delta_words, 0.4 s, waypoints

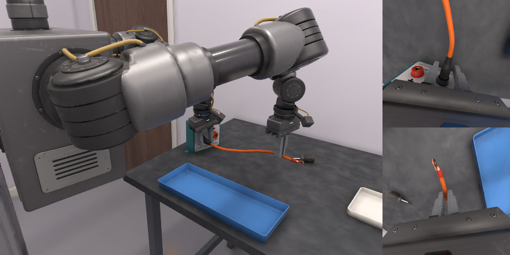R 278 397 762, 0 100 0, -78 0 -63, 8. L 56 458 974, 11 98 14, -82 17 -55, 36. Base. Camera 1378, 0 38 93, 100 1 0

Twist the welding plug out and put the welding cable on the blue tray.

R right 0 tipaway 0 close 1 L left 1 tipnear 10 tipleft 14 B500500500
